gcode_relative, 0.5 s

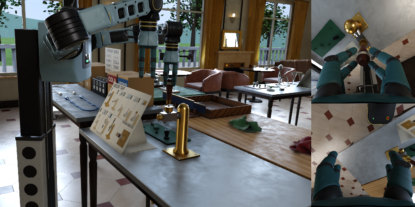R 372 -301 419, 0 0 -100, 0 100 0, 112, tips 19 -66 131, 19 66 131, -19 66 131, -19 -66 131. L 475 -20 345, -1 0 -100, -15 -99 0, 26, tips 19 21 131, 19 -21 131, -19 -22 130, -19 21 131. Base. Camera 364 -1348 544, 4 98 -22, 100 -3 4

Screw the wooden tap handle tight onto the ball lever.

T2 G91 G1 X-0.8 Y-0.4 Z-0.1 A0.0 B-0.1 C63.3 S25.8
